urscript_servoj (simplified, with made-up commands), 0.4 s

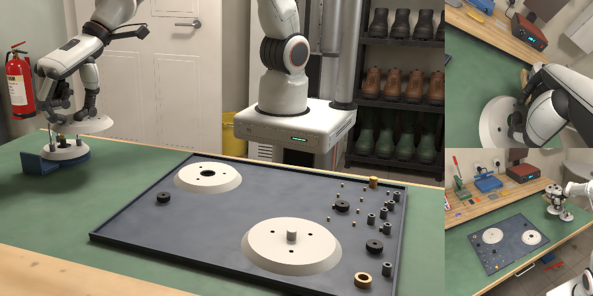R joints 24 17 102 20 22 -37, 697 -229 947, 12 -3 -99, 97 -23 12, 6, tips 25 46 155, 26 84 156, 9 61 103, -14 57 92, -31 56 83. Torso joints 440. Base. Camera 1359 528 1263, -81 -46 -36, -50 87 0
servoj([0.4234, 0.2951, 1.7888, 0.3422, 0.3753, -0.6466])
rq_move(244)
set_thumb([0.025, 0.046, 0.155])
set_index([0.026, 0.084, 0.156])
set_middle([0.009, 0.061, 0.103])
set_ring([-0.014, 0.057, 0.092])
set_little([-0.031, 0.056, 0.083])
set_torso([0.440])
set_base([0.000, 0.000, 0.0000])

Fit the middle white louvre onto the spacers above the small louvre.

servoj([0.4394, 0.3104, 1.7681, 0.3812, 0.3850, -0.7039])
rq_move(245)
set_thumb([0.025, 0.047, 0.155])
set_middle([0.009, 0.062, 0.104])
set_ring([-0.014, 0.058, 0.092])
set_little([-0.030, 0.056, 0.083])
